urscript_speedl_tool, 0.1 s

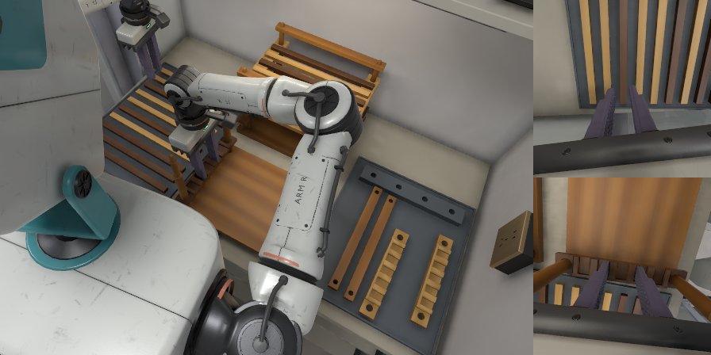R -116 771 490, 7 100 -3, -48 0 -88, 46. L -288 749 788, 0 100 0, -40 0 -92, 25. Base. Camera 846, 3 86 51, 100 -4 0

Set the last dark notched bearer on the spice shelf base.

speedl(in_tool([-0.001, 0.000, -0.009, 0.00, 0.00, 0.00]), a=5) # right
rq_move(134) # right
speedl(in_tool([0.000, 0.000, 0.000, 0.00, 0.00, 0.00]), a=5) # left
rq_move(206) # left
set_base([0.000, 0.000, 0.00])
